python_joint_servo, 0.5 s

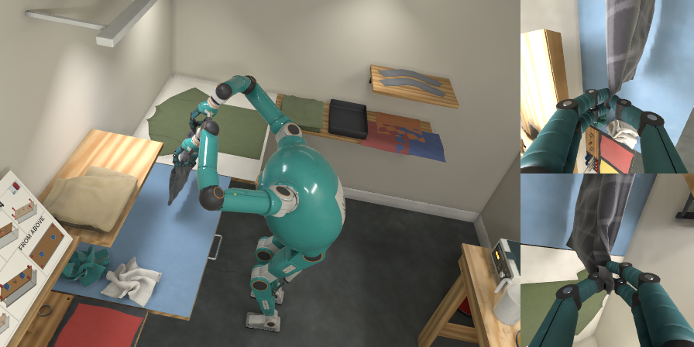R joints 132 65 -63 108 90 -100 53, 518 -120 1153, 53 0 -85, 80 35 49, 0, tips 0 -3 145, 12 6 147, -12 0 146. L joints 129 69 -63 113 -91 98 -107, 517 143 1131, 53 0 -85, -85 1 -53, 0, tips 0 9 146, 12 -2 145, -12 -2 146. Torso joints 400. Base. Camera 124 1560 2351, 3 -77 -64, -98 -14 13
right.servo_j([2.311, 1.131, -1.103, 1.893, 1.575, -1.740, 0.923])
right.gripper.move(0.000)
right.move_thumb(0.000, -0.003, 0.145)
right.move_index(0.012, 0.006, 0.147)
right.move_middle(-0.012, 0.000, 0.146)
left.servo_j([2.248, 1.206, -1.094, 1.973, -1.587, 1.708, -1.874])
left.gripper.move(0.000)
left.move_thumb(0.000, 0.009, 0.146)
left.move_index(0.012, -0.002, 0.145)
left.move_middle(-0.012, -0.002, 0.146)
torso.move(0.400)
base.move(0.000, 0.000, 0.000)

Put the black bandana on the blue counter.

right.servo_j([2.227, 1.108, -1.138, 1.866, 1.482, -1.665, 0.894])
right.gripper.move(0.001)
right.move_thumb(0.000, 0.020, 0.131)
right.move_index(0.012, -0.012, 0.138)
right.move_middle(-0.012, -0.017, 0.137)
left.servo_j([2.145, 1.184, -1.138, 1.958, -1.700, 1.616, -1.891])
left.move_thumb(0.000, -0.015, 0.132)
left.move_index(0.012, 0.014, 0.137)
left.move_middle(-0.012, 0.016, 0.136)
